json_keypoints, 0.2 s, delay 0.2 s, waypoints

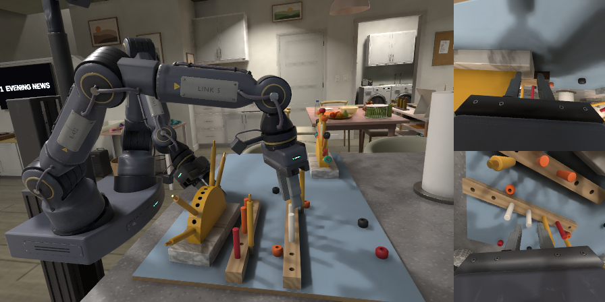R 644 -200 109, 16 8 -98, -48 88 0, 30. L 451 -87 55, 70 -21 -68, 26 97 -2, 30. Base. Camera 648 -762 361, -23 94 -25, 97 22 -7
{"right": {"points": [625.5, -209.5, 227.4, 656.3, -221.7, 109.4, 632.4, -178.0, 109.2]}, "left": {"points": [366.6, -62.4, 136.7, 457.4, -63.1, 54.4, 444.3, -111.3, 55.5]}, "base": [0.0, 0.0, 0.000]}

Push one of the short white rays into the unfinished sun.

{"right": {"points": [626.1, -211.5, 195.4, 656.7, -223.7, 77.4, 632.9, -179.9, 77.2]}, "left": {"points": [368.2, -62.4, 124.2, 456.0, -61.2, 38.7, 443.0, -109.3, 39.1]}, "base": [0.0, 0.2, 0.001]}
